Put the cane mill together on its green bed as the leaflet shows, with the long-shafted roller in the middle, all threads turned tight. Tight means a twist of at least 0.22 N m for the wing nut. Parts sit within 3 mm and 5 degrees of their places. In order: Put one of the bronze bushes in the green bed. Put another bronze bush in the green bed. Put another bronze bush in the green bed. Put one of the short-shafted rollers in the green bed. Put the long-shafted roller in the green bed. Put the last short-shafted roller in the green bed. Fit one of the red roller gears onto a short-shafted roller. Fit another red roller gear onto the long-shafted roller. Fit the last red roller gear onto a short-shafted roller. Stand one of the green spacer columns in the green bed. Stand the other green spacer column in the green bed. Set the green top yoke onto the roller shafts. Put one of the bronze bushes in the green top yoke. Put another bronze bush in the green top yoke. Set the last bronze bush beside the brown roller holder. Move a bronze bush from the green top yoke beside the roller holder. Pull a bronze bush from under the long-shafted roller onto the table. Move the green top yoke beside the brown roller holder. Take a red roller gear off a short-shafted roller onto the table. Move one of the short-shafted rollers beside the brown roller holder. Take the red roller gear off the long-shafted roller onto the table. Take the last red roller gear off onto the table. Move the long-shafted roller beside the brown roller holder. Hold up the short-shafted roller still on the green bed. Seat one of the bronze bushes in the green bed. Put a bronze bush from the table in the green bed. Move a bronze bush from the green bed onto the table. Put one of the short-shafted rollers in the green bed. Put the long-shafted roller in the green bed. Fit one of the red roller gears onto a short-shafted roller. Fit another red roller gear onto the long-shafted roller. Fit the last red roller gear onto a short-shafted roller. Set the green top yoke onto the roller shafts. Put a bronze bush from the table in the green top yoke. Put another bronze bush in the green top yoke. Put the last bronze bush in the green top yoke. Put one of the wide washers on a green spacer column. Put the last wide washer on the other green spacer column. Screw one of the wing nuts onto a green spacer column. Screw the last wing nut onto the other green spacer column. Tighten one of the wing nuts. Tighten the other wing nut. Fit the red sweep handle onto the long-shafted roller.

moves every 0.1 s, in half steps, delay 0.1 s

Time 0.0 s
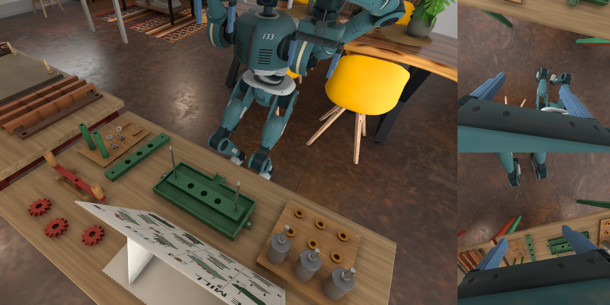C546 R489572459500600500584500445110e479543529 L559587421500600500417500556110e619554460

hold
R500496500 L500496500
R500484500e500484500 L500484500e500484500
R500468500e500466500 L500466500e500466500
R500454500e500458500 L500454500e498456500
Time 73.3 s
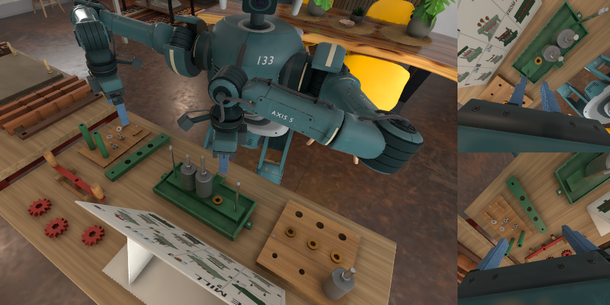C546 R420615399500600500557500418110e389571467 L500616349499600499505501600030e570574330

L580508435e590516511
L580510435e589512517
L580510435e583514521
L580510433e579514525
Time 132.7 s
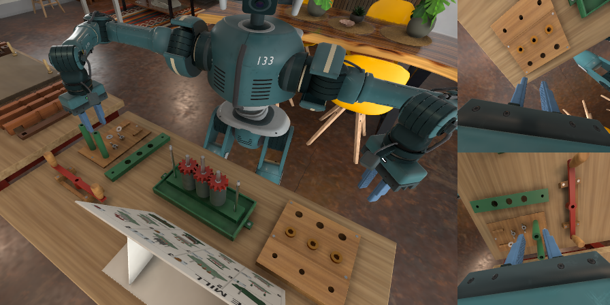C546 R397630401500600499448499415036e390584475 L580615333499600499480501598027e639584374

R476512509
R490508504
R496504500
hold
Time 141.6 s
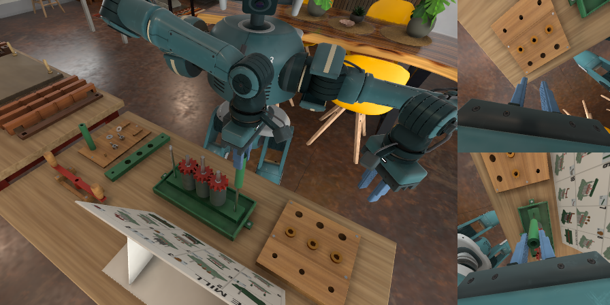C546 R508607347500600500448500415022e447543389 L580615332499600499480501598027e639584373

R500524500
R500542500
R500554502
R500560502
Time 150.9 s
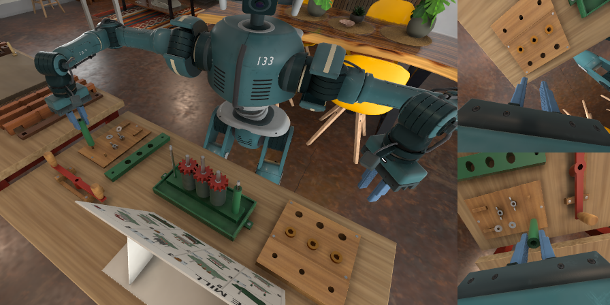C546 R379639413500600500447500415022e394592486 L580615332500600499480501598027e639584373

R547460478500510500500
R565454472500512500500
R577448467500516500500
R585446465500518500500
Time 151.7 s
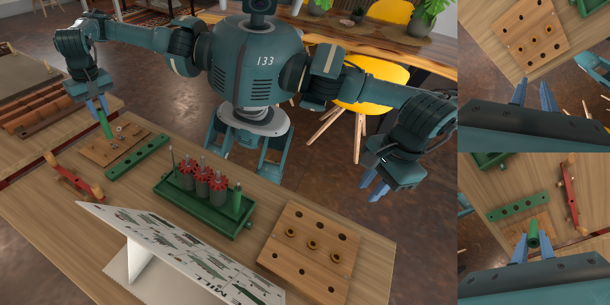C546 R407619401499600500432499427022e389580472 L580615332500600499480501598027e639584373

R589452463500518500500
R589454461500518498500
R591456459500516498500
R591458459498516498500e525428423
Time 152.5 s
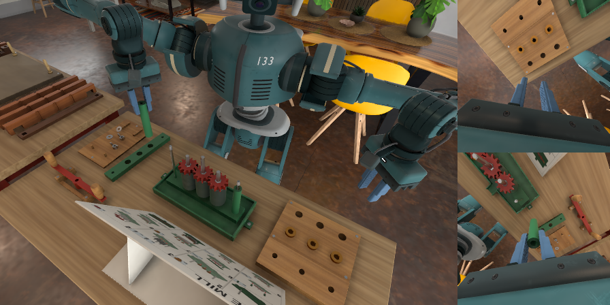C546 R446601385499600500416499446022e396551440 L580615332500600499480501598027e639584373

R553490476498510498500
R537498483498508500500
R522504489500506500500
R512506494
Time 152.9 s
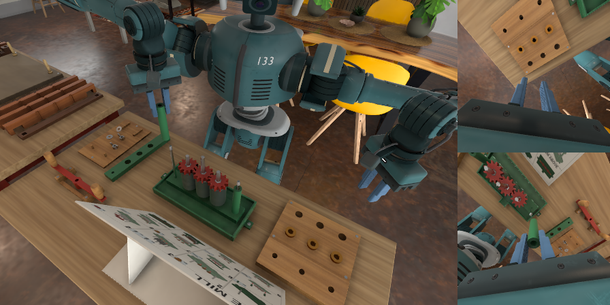C546 R458599380499600500411499454022e402544430 L580615332500600499480501598027e639584373

hold
hold
hold
hold
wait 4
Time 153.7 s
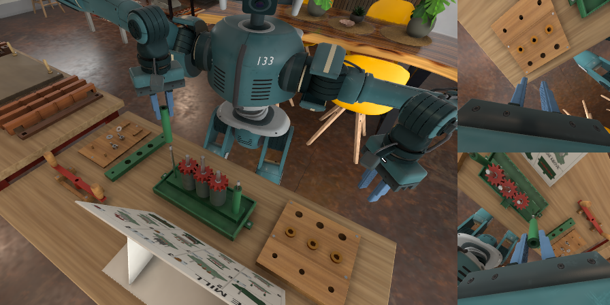C546 R459600379500600500411500455022e403543428 L580615332499600499480501598027e639584373

R502500496
R504500494
R504502492
R504502492
R504502492
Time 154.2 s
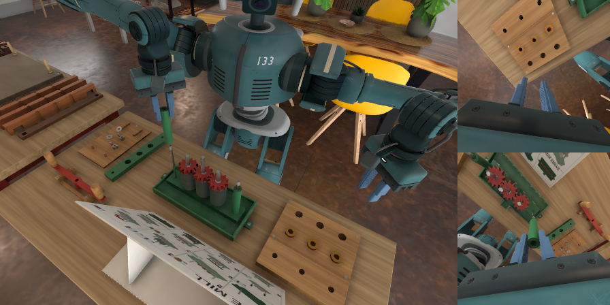C546 R460600378500600500411500455022e403543427 L580615332499600499480501598027e639584373

R504504494
R502506496
R500508498500496500500
R500508500500488500500
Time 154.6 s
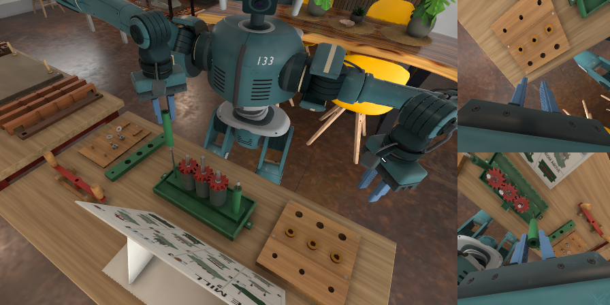C546 R460601377500600500411500455022e404543426 L580615332499600499480501598027e639584373

R500508502500480500500
R500508502500472500500
R500508500500468500500e498506496
R500508500500466500500e498506496
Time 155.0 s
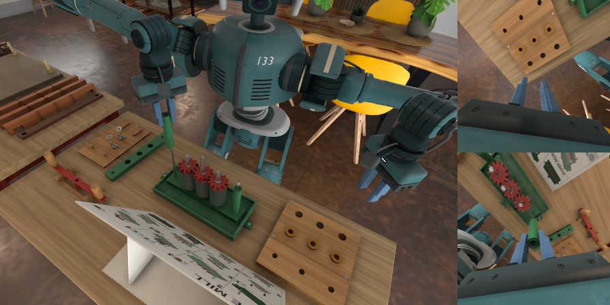C546 R460604377500600500418500442022e403545425 L580615332499600499480501598027e639584373

R500508500500466500500e498508494
R500508500500466500500
R500508500500468500500
R500508500500472500500
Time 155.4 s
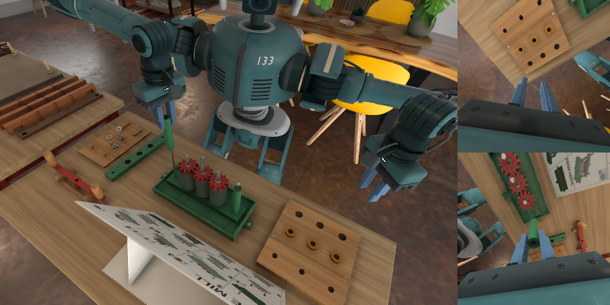C546 R460606377499600500436500424022e402547424 L580615332499600499480501598027e639584373

R500504500500482500500
R500502500500492500500
hold
hold
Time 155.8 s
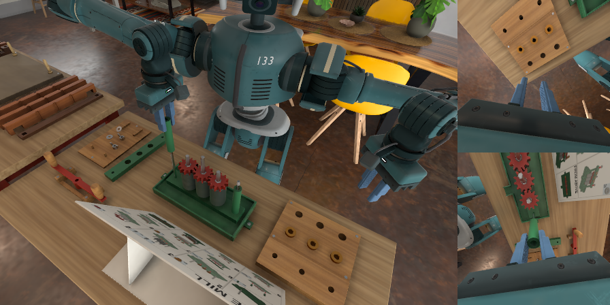C546 R460607376499600500447499415022e402549423 L580615332500600499480501598027e639584374

hold
R500510500
R500524500
R500542502
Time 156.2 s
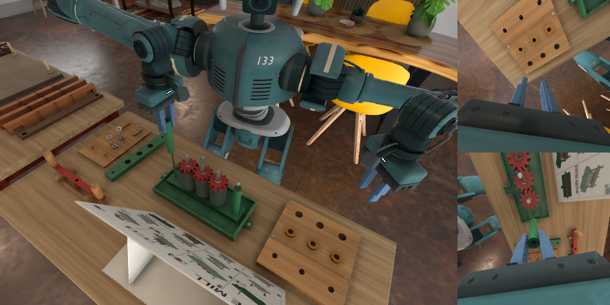C546 R460609376499600500447499415022e401549423 L580615332499600499480501598027e639584374

R500554502
R502560500502500500500e499516484
R502560500
R500560502
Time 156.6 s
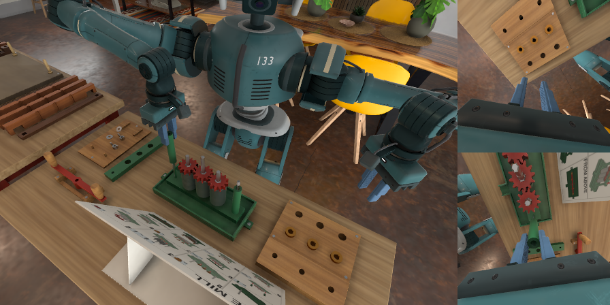C546 R460621376499600500447500415022e401553420 L580615332500600499480501598027e639584374

R500560502
R500556502
R502550502
R500536502
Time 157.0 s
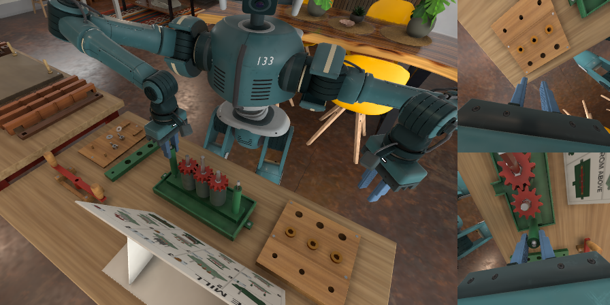C546 R460634376499600500447500415022e400558416 L580615332499600499480501598027e639584373

R500522502
R500514502
R502510502
hold
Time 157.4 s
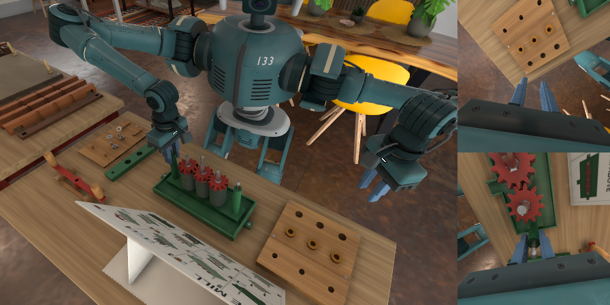C546 R460639376499600500447500415022e400561414 L580615332499600499480501598027e639584373

hold
R500498500500500500500
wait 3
R500500500500500500511
hold
hold
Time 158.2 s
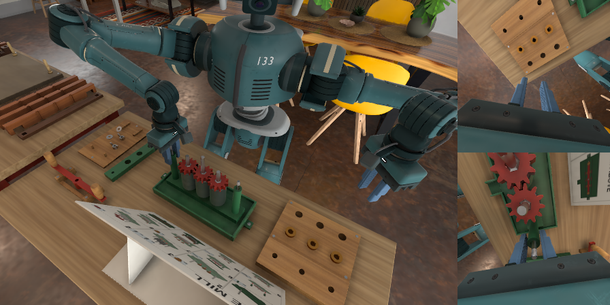C546 R460639376499600500447500415030e400561414 L580615332499600499480501598027e639584373

hold
R500496500
R500486502
R500470502
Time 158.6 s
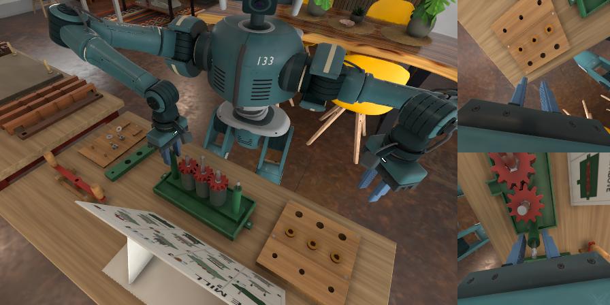C546 R460638376499600500447500415033e400561414 L580615332499600499480501598027e639584373

R502450500
R500438500500500500521
R500440500500498500500
R496454502502494500500
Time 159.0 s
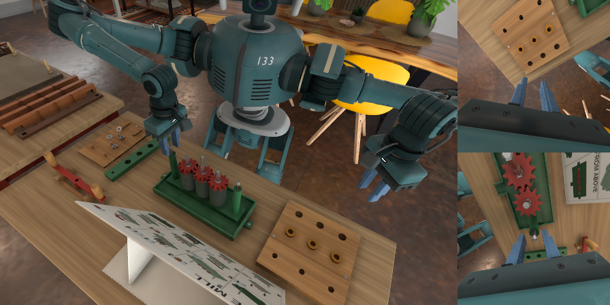C546 R460627377499600500447499415038e400558417 L580615332499600499480501598027e639584373

R488472508502486500500
R481486515500476500500
R473500521500466500500e481508533
R467514527500458500500
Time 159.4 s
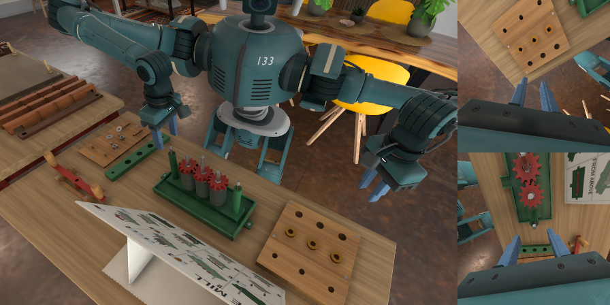C546 R457621379499600500459500409054e398556422 L580615332499600499480501598027e639584373

R459526533500450500500
R451538540500444500500
R446550544502440500500
R442560548502436500500
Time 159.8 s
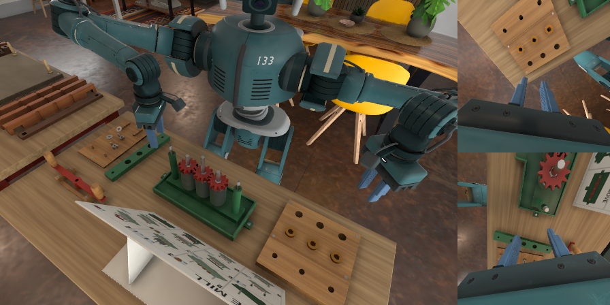C546 R448628387499600500497500400054e392563432 L580615332499600499480501598027e639584374

R440564548500432500500
R440568548500432500500e485550589
R442570548500432500500
R446568546500434500500
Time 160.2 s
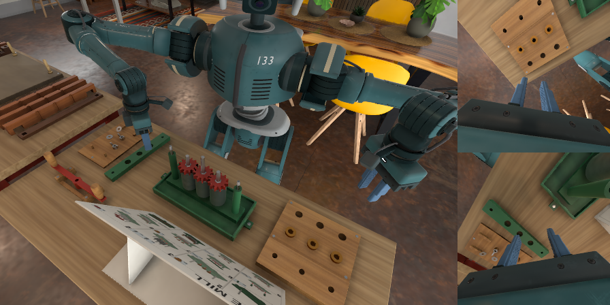C546 R435643397499600500545500411054e387575450 L580615332499600499480501598027e639584374

R451562540500440502500
R459552531500450502500
R473536521500464500500
R482524513500478500500
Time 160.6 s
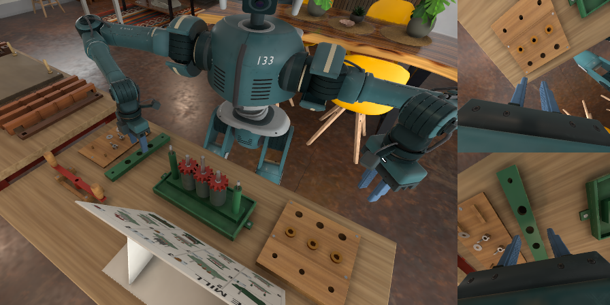C546 R425655405499600500577501436054e387584467 L580615332499600499480501598027e639584374

R492516506500488502500
R496510502
hold
R500500500
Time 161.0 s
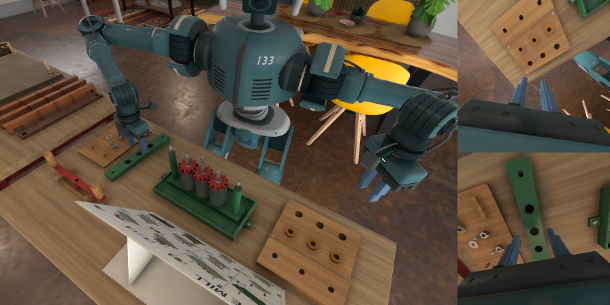C546 R423658406498600500582501442054e388585470 L580615332499600499480501598027e639584374

hold
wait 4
R500508500
R500520498500500498500
R500532496
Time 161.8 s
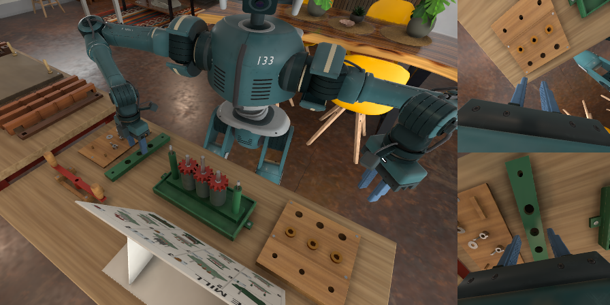C546 R423660406499600500582501442054e388585469 L580615332499600499480501598027e639584374

R500536496
R500532498
R500522500
R500512500
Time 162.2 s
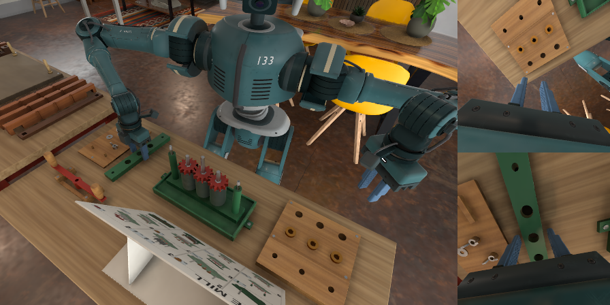C546 R423666405499600500582500442054e387586466 L580615332499600499480501598027e639584374

R500508500
hold
hold
R500500500500500500460
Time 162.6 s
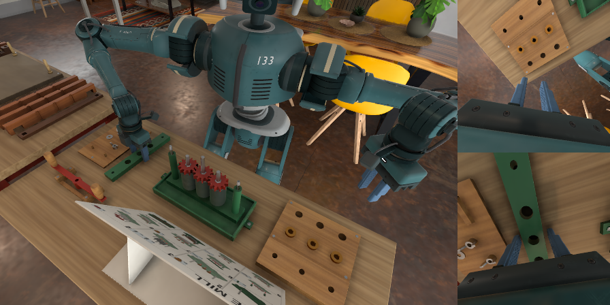C546 R423668405499600500582500442054e387586466 L580615332499600499480501598027e639584374

R500500500500500500460
R500500500500500500460
R500500500500500500460
hold
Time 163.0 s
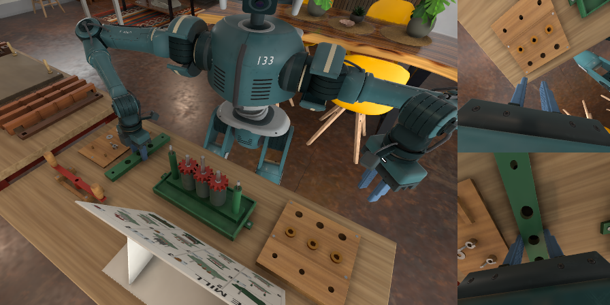C546 R423668405499600500581500442040e387586466 L580615332499600499480501598027e639584374

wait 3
R500488500
R502474500500502500500
R504454496500504500500
R508444494500506500500
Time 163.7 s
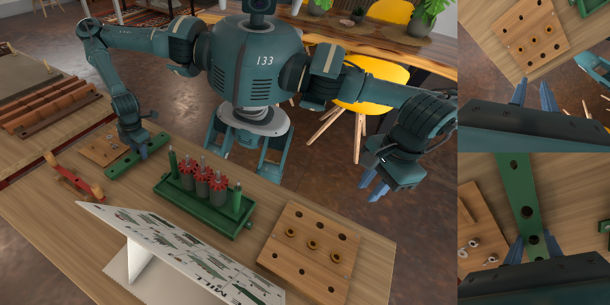C546 R423665405500600500581500441040e387586466 L580615332500600499480501598027e639584374

R514434492498508500500
R518436489498512500500
R521440485500514500500
R527442481500518500500
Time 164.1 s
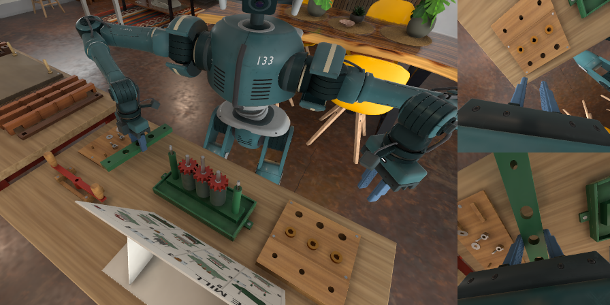C546 R426653404500600500576500435040e388584467 L580615332500600499480501598027e639584374

R535440477500522502500
R543438476500524502500
R549436472500528500500
R553434468498532500500
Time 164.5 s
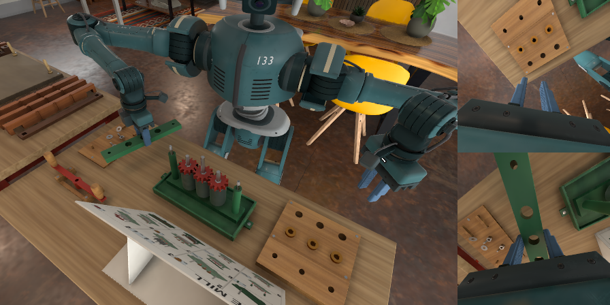C546 R435641399499600500564501423040e386579457 L580615332500600499480501598027e639584374

R559432464498534500500
R563434462500534500500
R565436462500536500500
R565438462498536500500
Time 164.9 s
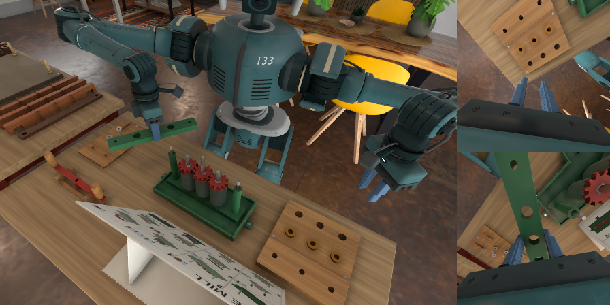C546 R447628391499600500541501409040e388570440 L580615332500600499480501598027e639584374

R565440462498536500500e537444429
R565442462500536500500e544442432
R565446462500536500500e548446438
R565450462498536500500e552452442
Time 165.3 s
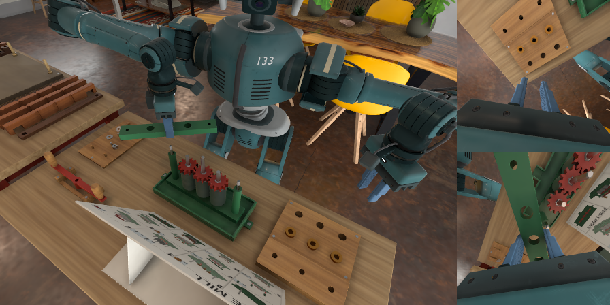C546 R462616383499600500514500401040e396558424 L580615332500600499480501598027e639584373

R563452462498534500500e552456448
R563456464498534500500e554458454
R559464466500534500500e553464460
R555470468500532498500e551470466
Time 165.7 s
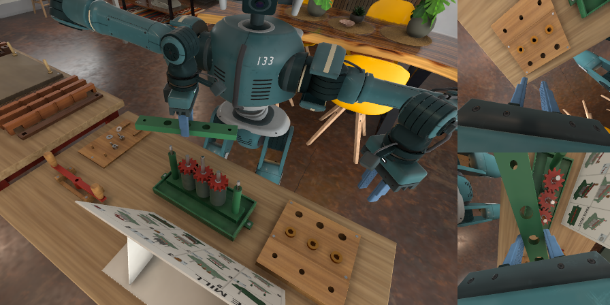C546 R475607375499600500487500401040e408549412 L580615332500600499480501598027e639584373

R549476470498528500500e547474470
R545484474498526500500e545478472
R541490479500524500500e541484477
R537496479500522500500e537488479
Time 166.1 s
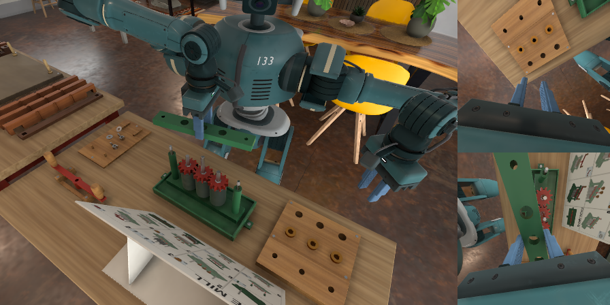C546 R486604369499600500466500406040e419543404 L580615332500600499480501598027e639584373

R531506481498520500500e531494481
R525512485498518500500e525498481
R522520489500514500500e519502483
R516524491500510500500e517504485
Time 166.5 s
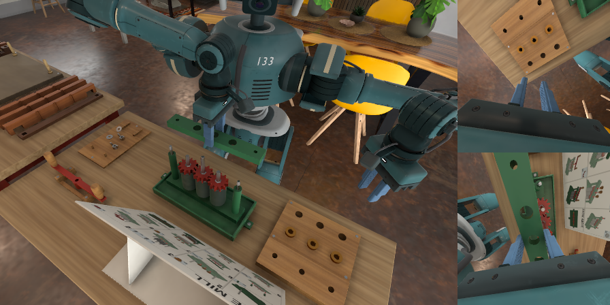C546 R492607365499600500452499412040e426542400 L580615332499600499480501598027e639584373

R510526496500508500500e510506488
R506522498e506506490
R502514500e502504494
R500506500e500502498
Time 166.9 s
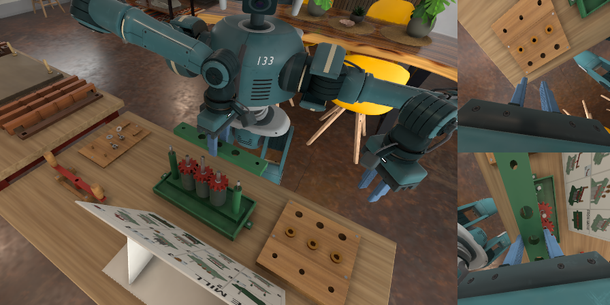C546 R494614364499600500448499415040e429544396 L580615332499600499480501598027e639584373

R500498500e500500502
Re500498502
hold
hold
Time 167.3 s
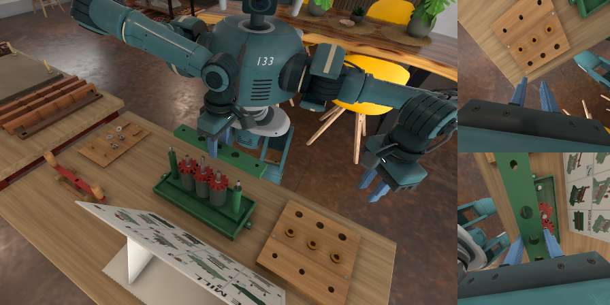C546 R494615364499600500448499415040e429544396 L580615332499600499480501598027e639584373

hold
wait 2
R488494498
R476496493
R460498489500500498500
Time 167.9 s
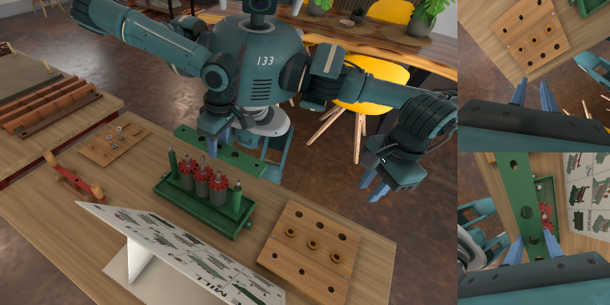C546 R494615364499600500448499415040e428545396 L580615332499600499480501598027e639584374

R454500490
R464512493
R482522497
R496522498
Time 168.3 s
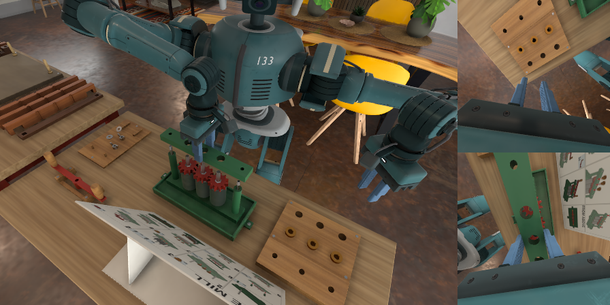C546 R485617362500600500448500415040e421547399 L580615332500600499480501598027e639584374

R500516500
R500510502e504500498
R500506502e504498500
R500502500e502502498
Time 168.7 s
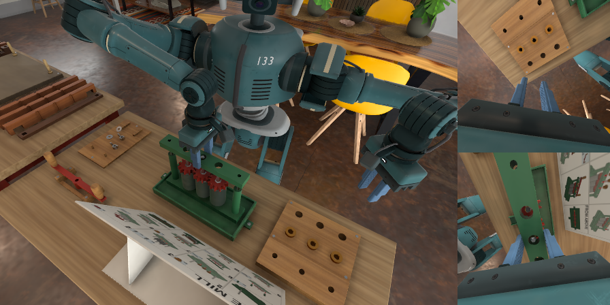C546 R484623362500600500448500415040e421550397 L580615332500600499480501598027e639584373

R502500500e502500498
R502498500e502498500
Re500498502
hold
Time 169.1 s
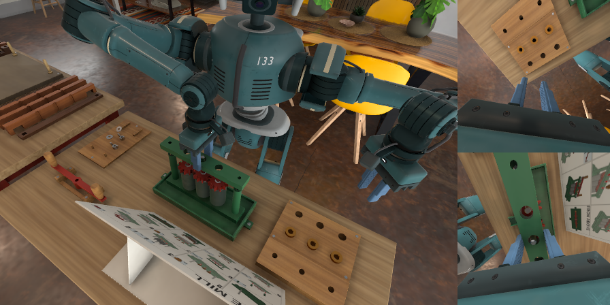C546 R484625361500600500448500415040e421550397 L580615332500600499480501598027e639584373

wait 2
R500496500
R500498500
R500500502
R498500502
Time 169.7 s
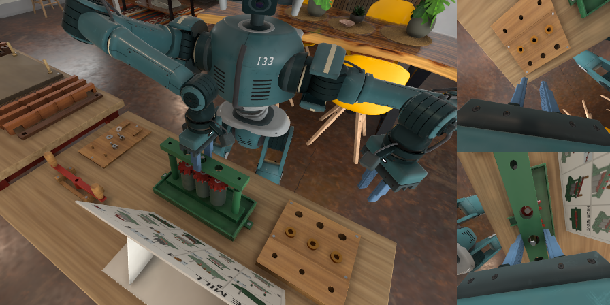C546 R484625361500600500448500415040e421550397 L580615332500600499480501598027e639584373

R496498502
R496496500
R498496500
R500496498
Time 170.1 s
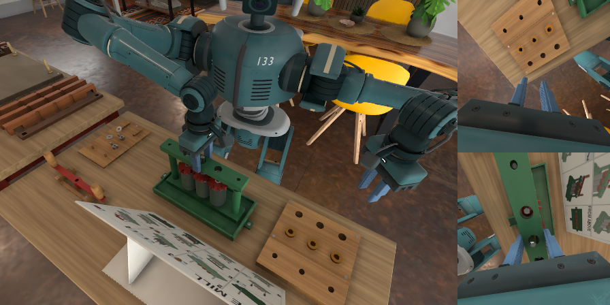C546 R484626361500600500448500415040e421551397 L580615332499600499480501598027e639584373

R502496498
R504496498498500500500
R502496500
R500496504
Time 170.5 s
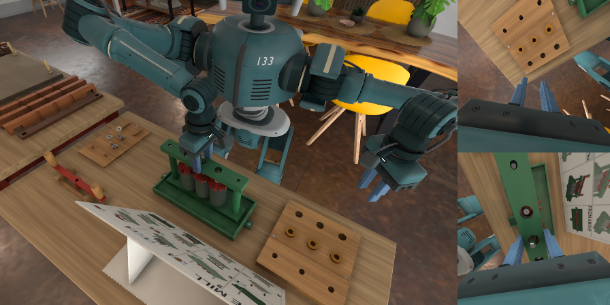C546 R484627361500600500448500415040e421551396 L580615332500600499480501598027e639584373

R498498506
R498498506
R500496504
R502496502
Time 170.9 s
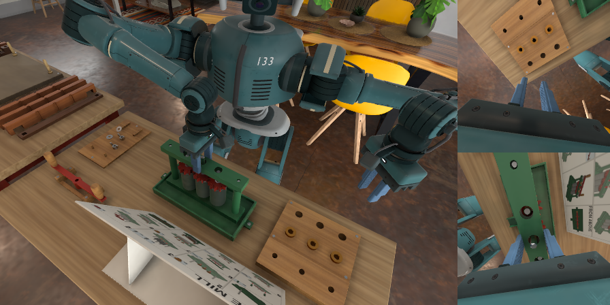C546 R484627362500600499448499415040e421551397 L580615332500600499480501598027e639584373

R504496502
R504494500
R502494500
R500494500
